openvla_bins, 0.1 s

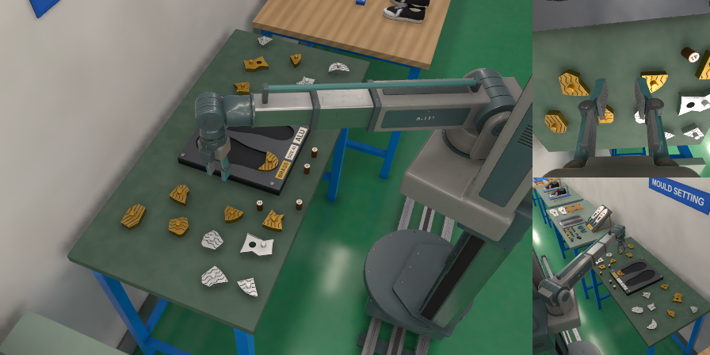R -133 -16 1334, 1 62 79, 90 33 -27, 34. Base. Camera 2009, -1 -61 -79

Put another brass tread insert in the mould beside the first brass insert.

108 133 124 128 126 126 89 128 128 128
